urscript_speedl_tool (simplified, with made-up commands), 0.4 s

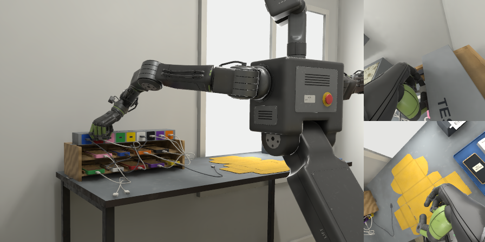R 527 38 1806, -77 42 -48, 1 77 64, 8, tips 17 30 107, 18 64 108, 6 44 74, -10 40 66, -21 39 59. L -339 155 1443, -16 98 9, 71 5 70, 2, tips 15 -35 105, 18 -58 108, 6 -45 63, -10 -43 56, -22 -41 51. Base. Camera 303, 0 5 100, 100 -1 0

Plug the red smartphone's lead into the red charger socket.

right: speedl(in_tool([0.000, 0.000, 0.000, 0.00, 0.00, 0.00]), a=5)
right: rq_move(232)
right: set_thumb([0.000, 0.000, 0.000])
right: set_index([0.000, 0.000, 0.000])
right: set_middle([0.000, 0.000, 0.000])
right: set_ring([0.000, 0.000, 0.000])
right: set_little([0.000, 0.000, 0.000])
left: speedl(in_tool([-0.006, -0.002, 0.000, 0.00, 0.00, 0.04]), a=5)
left: rq_move(255)
left: set_thumb([0.002, 0.003, 0.003])
left: set_index([0.000, 0.000, 0.000])
left: set_middle([0.000, 0.000, 0.000])
left: set_ring([0.000, 0.000, 0.000])
left: set_little([0.000, 0.000, 0.000])
set_base([0.000, 0.000, 0.000])
